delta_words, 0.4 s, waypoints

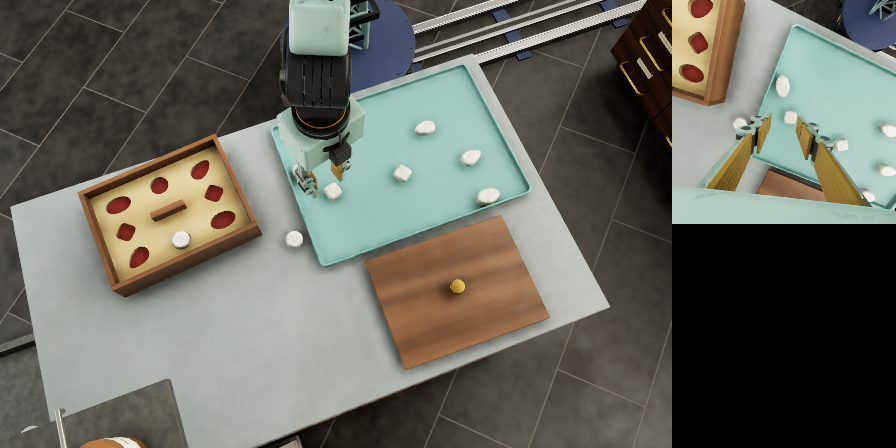R -38 987 439, -1 100 -1, 81 2 59, 51. Camera 1083, -2 94 33, 100 2 0

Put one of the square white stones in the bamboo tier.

R right 15 down 29 away 6 cw 1 tipright 1
